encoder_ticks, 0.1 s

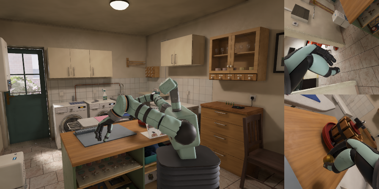R joints 111 102 -122 82 119 -113 163, 366 -659 983, 1 1 -100, -63 -78 -1, 18, tips 12 25 104, 18 55 105, 3 55 105. L joints 78 102 -42 107 119 -83 18, 495 386 1170, 19 30 -93, -85 53 -1, 15, tips 13 -26 105, 17 -54 105, 4 -53 105. Torso joints 222. Base. Camera 336 1161 1474, -4 -99 -12, -100 4 -1
3310,3211,657,2982,3398,760,3906,18,12,25,104,18,55,105,3,55,105,2941,3206,1565,3268,3403,1100,2250,15,13,-26,105,17,-54,105,4,-53,105,222,0,0,2048

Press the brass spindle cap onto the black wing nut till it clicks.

3335,3272,679,2956,3394,696,3871,3,15,48,95,17,38,99,4,46,102,2941,3206,1565,3268,3402,1100,2251,15,13,-25,104,17,-54,105,4,-53,105,222,0,0,2048
